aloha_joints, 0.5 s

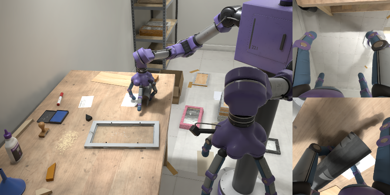R joints 5 48 101 95 -128 101, 488 -500 18, 0 0 -100, 68 -73 0, 75, tips 0 -37 179, 145 0 159, 0 57 179, -145 0 158. L joints 81 3 30 55 -146 140, 790 319 290, -2 6 -100, -8 -100 -6, 195, tips 0 110 179, 110 0 179, 0 -110 179, -110 0 179. Camera 1265 559 855, -51 -67 -54, -78 62 -4
[1.422, 0.060, 0.516, 0.967, -2.552, 2.439, 1.00, 0.000, 0.110, 0.179, 0.110, 0.000, 0.179, 0.000, -0.110, 0.179, -0.110, 0.000, 0.179, 0.089, 0.832, 1.767, 1.655, -2.239, 1.769, 0.38, 0.000, -0.037, 0.179, 0.145, 0.000, 0.159, 0.000, 0.057, 0.179, -0.145, 0.000, 0.158]

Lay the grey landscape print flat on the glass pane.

[1.424, 0.060, 0.513, 0.964, -2.549, 2.437, 1.00, 0.000, 0.110, 0.179, 0.110, 0.000, 0.179, 0.000, -0.110, 0.179, -0.110, 0.000, 0.179, 0.089, 0.829, 1.766, 1.649, -2.237, 1.766, 0.34, 0.000, -0.028, 0.179, 0.146, 0.000, 0.158, 0.000, 0.058, 0.179, -0.146, 0.000, 0.158]
